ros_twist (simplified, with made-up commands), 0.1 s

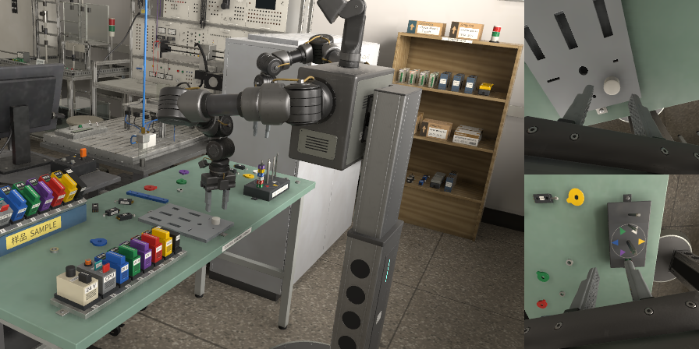R 504 -321 243, 0 0 -100, -97 -24 0, 39. L 413 111 74, 0 0 -100, -46 -89 0, 53. Base. Camera -517 1531 761, 45 -84 -31, -86 -50 9

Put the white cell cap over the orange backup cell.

right_twist: {linear: {x: 0.000, y: 0.000, z: 0.000}, angular: {x: 0.00, y: 0.00, z: 0.00}}
right_gripper: {position: 0.039}
left_twist: {linear: {x: -0.013, y: 0.004, z: -0.122}, angular: {x: 0.00, y: 0.00, z: 0.00}}
left_gripper: {position: 0.053}
cmd_vel: {linear: {x: 0.000, y: 0.000}, angular: {z: 0.00}}
